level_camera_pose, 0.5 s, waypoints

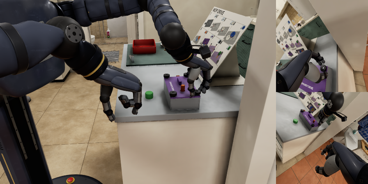R -46 280 449, 0 100 0, 90 0 43, 27, tips 15 17 124, 15 75 125, 6 43 74, -10 41 66, -21 39 59. L 184 337 661, 0 100 0, -83 0 -56, 30, tips 15 -24 124, 24 -69 125, 7 -69 125, -10 -42 58, -22 -41 53. Base. Camera 1286, -2 45 89, 100 4 0
R489570362500600500590500543027t500500500i500500500m500500500r500500500l500500500 L546584415500600500417500444030t500500500i500500500m500500500r500500500l500500500 B500500500

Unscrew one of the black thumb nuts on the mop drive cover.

R488570362500600500590500543027l500499499 L546584416500600500410500543032t500501500i500499500m500499500r500501506l501501506
